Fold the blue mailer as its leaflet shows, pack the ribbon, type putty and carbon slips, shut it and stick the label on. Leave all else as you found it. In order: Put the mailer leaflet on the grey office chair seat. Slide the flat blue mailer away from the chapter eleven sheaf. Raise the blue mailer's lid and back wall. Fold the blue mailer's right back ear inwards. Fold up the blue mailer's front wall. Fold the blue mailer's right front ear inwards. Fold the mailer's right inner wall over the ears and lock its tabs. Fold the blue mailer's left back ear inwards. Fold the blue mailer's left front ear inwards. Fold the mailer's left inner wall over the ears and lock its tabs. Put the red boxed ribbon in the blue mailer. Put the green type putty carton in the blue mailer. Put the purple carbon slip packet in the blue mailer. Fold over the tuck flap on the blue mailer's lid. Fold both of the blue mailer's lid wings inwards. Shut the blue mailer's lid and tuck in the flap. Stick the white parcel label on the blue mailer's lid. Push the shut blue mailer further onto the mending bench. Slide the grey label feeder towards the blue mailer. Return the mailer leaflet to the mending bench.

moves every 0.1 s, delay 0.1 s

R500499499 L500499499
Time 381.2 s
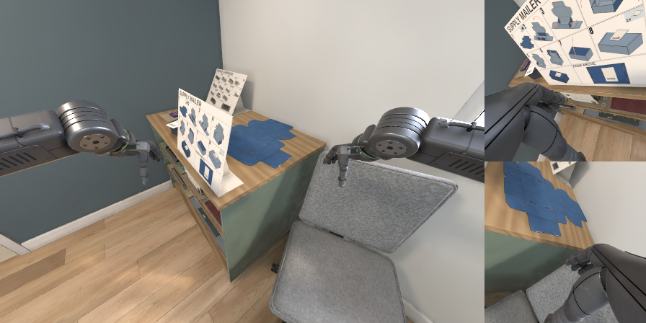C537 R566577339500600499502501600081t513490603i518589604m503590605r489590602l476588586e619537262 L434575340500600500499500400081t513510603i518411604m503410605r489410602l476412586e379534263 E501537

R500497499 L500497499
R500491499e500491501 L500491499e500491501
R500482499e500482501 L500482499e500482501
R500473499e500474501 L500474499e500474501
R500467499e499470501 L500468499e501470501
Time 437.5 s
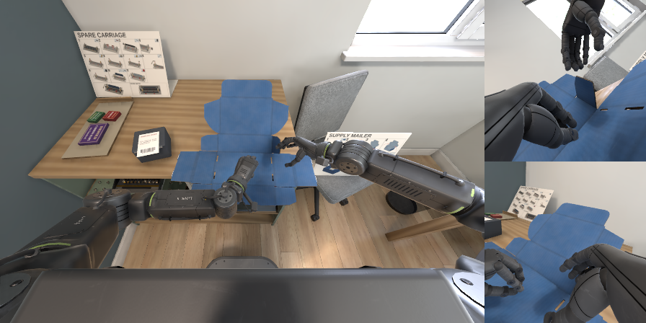C555 R533609331442581507471472592061t511502604i520576607m502576606r490574603l476574592e621570258 L510622332526576560460565435000t512467605i518457606m504458605r490457602l477455592e414599286 E500554

R480512467520492492500 L503490491488514512500t502482493i499510496m500504498r500501500l500501500e493471521
R475515471521493492500r500501500 L500492494489515512500t503478490i499513495m500506497e491469519
R472516474522493491500t501501500i499500499m501499499 L497494497489515511500t502488495i499507497m500503498e490466518
R470517478522494491500 L494496500489515510500t501499500i498502499m500501500
R469517481522495490500 L491498503489516510500t501500500i499499500
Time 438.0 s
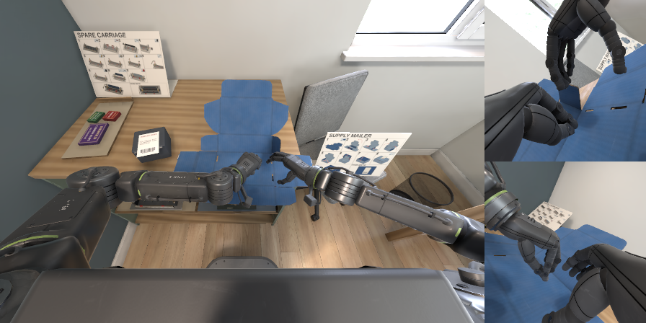C555 R524616320451583527457450575062t512502604i518577605m504576605r489577602l477575592e618583251 L510620330522588541436545438000t511464604i518460605m503459605r490458602l477456592e410585294 E500554

R467516483522496490500 L488499507489516509500m500501500
R467514486520496491500 L485500510489517509500
R476509490514497494500 L482501513489517508500t501498499
L480503515489517508500
L478504517489517508500t501497499
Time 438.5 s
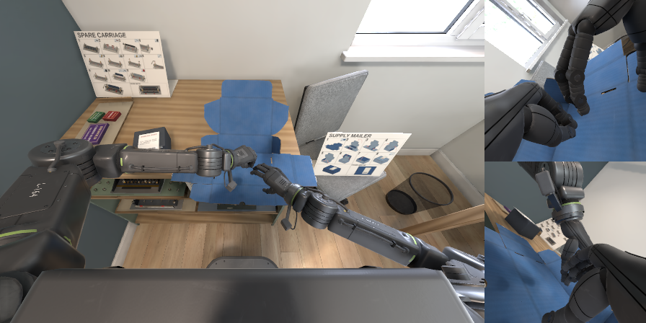C555 R513621315458579545447439558062t512502604i518577605m504576605r489577602l477575592e610598247 L504621333517596521417526451000t511466604i518460605m503459605r490458602l477456592e406567299 E500554

L476505519489516508500
L476504522490514507500
L476502523493510506500e514460509
L478501522494509505500e501496501
Re501499503 L485501512495507503500e495514498
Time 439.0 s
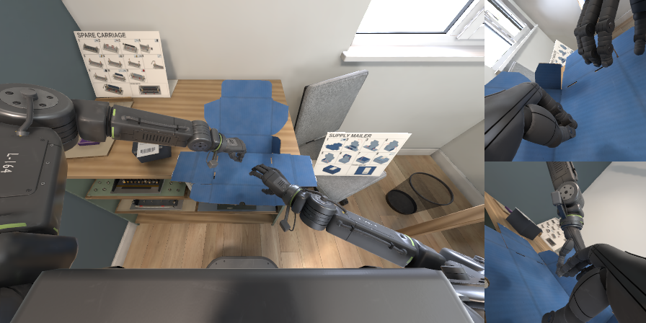C555 R512621315458579545447438558062t512502604i518577605m504576605r489577602l477575592e609598246 L493623342509599506407511466000t511466604i518460605m503459605r490458602l477456592e409547303 E500554

hold
hold
hold
hold
hold
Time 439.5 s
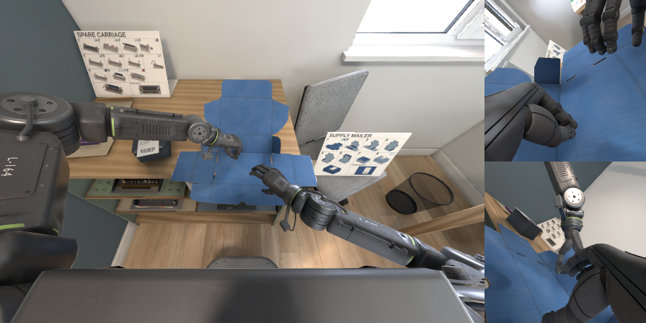C555 R512621315458579545447439558062t512502604i518577605m504576605r489577602l477575592e610598247 L492623343509600502405509470000t511466604i518460605m503459605r490458602l477456592e409548303 E500554

hold
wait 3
B491500500
Li501499500 B477501500
B465502500
B464502500
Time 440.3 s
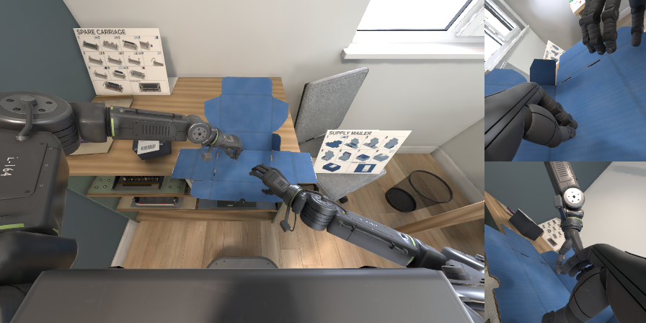C555 R512621314458579545447439558062t512502604i518577605m504576605r489577602l477575592e610597245 L492624342509600502405509470000t511466604i519460605m503459605r490458602l477456592e408548301 E500554

Lt500498499 B473501500
hold
hold
Lt500497498i500499500
hold
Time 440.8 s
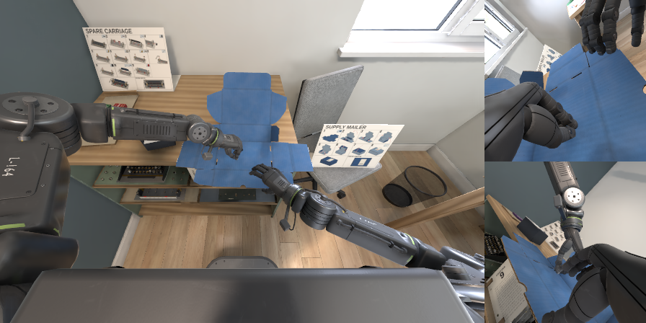C555 R512621315458579545447439559062t512502604i518577605m504576605r489577602l477575592e610597246 L492624343509600502405509470000t511466604i519460605m503459605r490458602l477456592e409549302 E500554

hold
Lt501497499
hold
hold
hold
